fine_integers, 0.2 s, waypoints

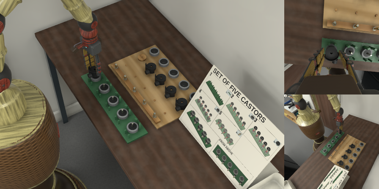R 402 273 83, 1 0 -100, 45 -89 1, 54. Base. Camera 314 -1071 1491, 14 62 -77, 97 -23 -1
40209,27284,8256,30506,7287,72,5432,0,0,0

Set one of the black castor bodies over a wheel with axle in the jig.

40286,27185,6996,30471,7262,-36,4492,62,-12,0
